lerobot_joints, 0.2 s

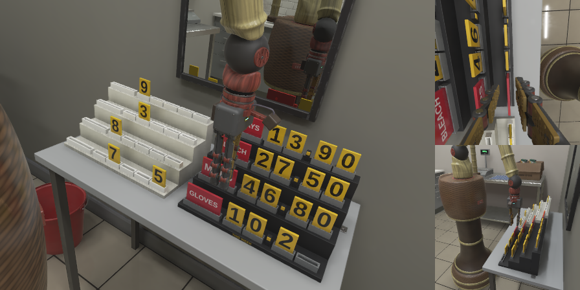R joints 5 30 44 84 1 21 -111, 569 -46 886, 1 0 -100, -96 -26 -1, 30. Torso joints 389. Base. Camera 131 -399 1272, 65 58 -49, 71 -69 13
{"j1.pos": 5.1, "j2.pos": 30.2, "j3.pos": 43.9, "j4.pos": 83.9, "j5.pos": 0.8, "j6.pos": 21.3, "j7.pos": -111.1, "grip.pos": 23, "t1.pos": 388.7, "forward.pos": 0.0, "left.pos": 0.0, "turn_left.pos": 0.0}

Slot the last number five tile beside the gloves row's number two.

{"j1.pos": -0.3, "j2.pos": 28.5, "j3.pos": 44.9, "j4.pos": 86.1, "j5.pos": 1.9, "j6.pos": 20.0, "j7.pos": -106.8, "grip.pos": 23, "t1.pos": 388.7, "forward.pos": 0.0, "left.pos": 0.1, "turn_left.pos": 0.0}
